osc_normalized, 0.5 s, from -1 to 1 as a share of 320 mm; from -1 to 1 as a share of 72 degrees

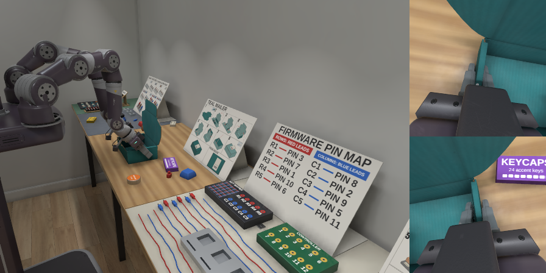R 497 -107 833, 60 -15 -79, -20 -98 3, 21. L 537 102 824, 59 -10 -80, -19 -98 -2, 14. Base. Camera -109 -1305 1396, 59 73 -34, 78 -62 1

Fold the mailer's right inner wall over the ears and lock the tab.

[-0.001, -0.004, -0.006, 0.017, -0.006, -0.002, 0.83, 0.000, 0.000, 0.000, 0.000, 0.000, 0.000, 0.73, 0.000, 0.000, 0.000]
